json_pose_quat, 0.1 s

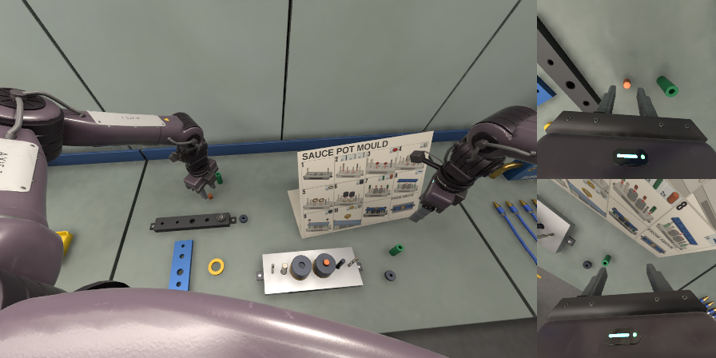R 510 -331 1033, 0 0 -100, 89 -45 0, 71. L 504 317 913, 0 0 -100, 97 -25 0, 38. Base. Camera 128 15 1585, 57 13 -81, 21 -98 0
{"right": {"position": [0.510, -0.331, 1.033], "rotation": [0.002, -0.851, -0.524, 0.001], "gripper": 0.071}, "left": {"position": [0.504, 0.317, 0.913], "rotation": [0.000, 0.792, 0.610, -0.001], "gripper": 0.038}, "base": [0.000, 0.000, 0.000]}

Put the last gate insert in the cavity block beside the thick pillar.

{"left": {"position": [0.504, 0.317, 0.911]}}
